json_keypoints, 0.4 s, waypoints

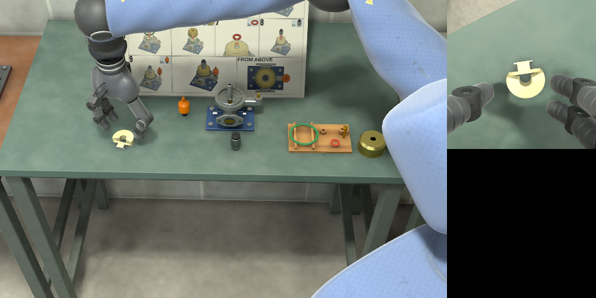R 771 334 54, 0 0 -100, 72 69 0, 58, tips 0 -41 177, 15 39 178, -15 39 178. Base. Camera -232 378 1070, 64 -18 -75, -28 -96 -1
{"arm": {"points": [771.4, 334.6, 174.3, 743.1, 307.1, 54.4, 799.7, 361.2, 54.2], "thumb": [0.0, -41.5, 176.5], "index": [15.2, 39.4, 178.1], "middle": [-15.2, 39.3, 177.9]}, "base": [0.0, 0.0, 0.000]}

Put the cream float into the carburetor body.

{"arm": {"points": [770.6, 342.0, 144.7, 741.6, 313.6, 25.0, 798.9, 367.7, 24.3], "thumb": [0.0, -41.6, 176.5], "index": [15.2, 40.2, 178.0], "middle": [-15.2, 39.4, 177.7]}, "base": [0.0, -0.1, -0.001]}
